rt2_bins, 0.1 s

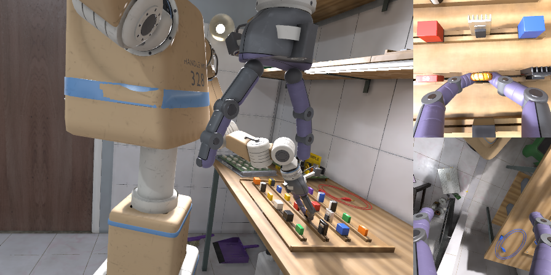R 241 -343 1139, 0 0 -100, 77 64 0, 126, tips 0 -74 146, 0 74 147. L 456 177 841, 49 16 -86, 31 -95 0, 16, tips 0 16 145, 0 -16 146. Base. Camera 217 -637 1204, -14 97 -19, 98 16 11

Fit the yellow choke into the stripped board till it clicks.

0 128 128 128 128 128 128 0 128 128 128 128 128 128 128 129 140 128 128 128 254 128 128 128 128 128 128 128 128 128
